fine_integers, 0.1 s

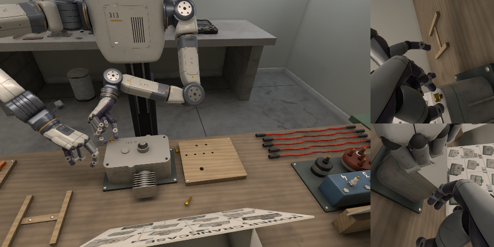R 533 -168 96, 29 4 -96, 22 97 10, 57, tips 15 10 124, 24 83 125, 7 83 126, -10 40 66, -22 39 60. L 452 -89 117, 68 40 -61, -50 87 2, 13, tips 15 -27 124, 15 -66 125, 7 -44 69, -10 -41 62, -22 -40 56. Base. Camera 991 80 604, -76 14 -63, 16 99 3
53288,-16758,9616,3390,28349,1014,5711,1524,1048,12401,2391,8265,12544,665,8254,12559,-1020,4007,6586,-2165,3924,5998,45236,-8932,11743,-5726,21738,3017,1252,1481,-2739,12438,1490,-6568,12494,677,-4415,6947,-973,-4099,6250,-2168,-4048,5644,0,0,0

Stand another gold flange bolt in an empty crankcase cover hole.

53259,-16781,9637,3391,28345,1018,5744,1531,1029,12389,2396,8282,12545,656,8312,12481,-1030,4080,6499,-2156,3946,5932,45097,-9076,11944,-5722,21734,3010,1258,1492,-2756,12431,1490,-6568,12594,577,-4415,7147,-973,-3999,6550,-2165,-4049,5770,0,7,1
